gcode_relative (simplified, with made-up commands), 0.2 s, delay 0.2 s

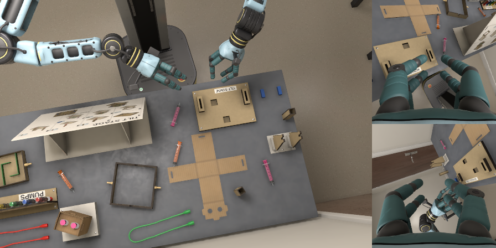R 442 28 1093, 57 71 -42, -43 -18 -88, 40, tips 19 -28 131, 19 28 131, -19 28 131, -19 -28 131. L 418 184 978, 39 -51 -77, -46 -83 32, 25, tips 19 21 131, 19 -21 131, -19 -21 131, -19 21 131. Base. Camera 792 -46 2101, -20 6 -98, 28 96 0

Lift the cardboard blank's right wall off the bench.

T1 G91 G1 X-1.7 Y0.1 Z0.7 A0.0 B0.0 C0.0 S39.7
T2 G91 G1 X-1.6 Y0.1 Z0.6 A0.0 B-0.1 C0.0 S25.6
M100 (base) 15.7 0.0 -0.4
